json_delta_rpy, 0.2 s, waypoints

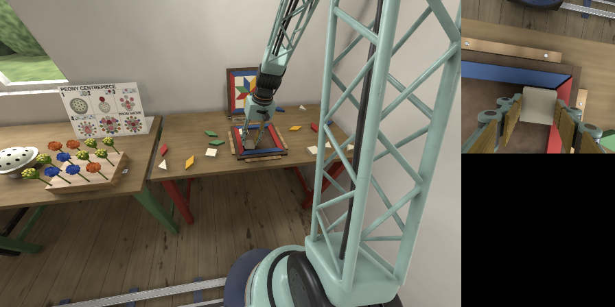R 652 11 72, 0 12 -99, 0 99 12, 54. Base. Camera 58 199 653, 66 -9 -74, -13 -99 0

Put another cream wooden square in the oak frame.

{"arm": {"position": {"x": 1.0, "y": -0.1, "z": -8.0}, "grip": 0.25}, "base": {"forward": 0.0, "left": -0.2, "turn_left": 0.0}}
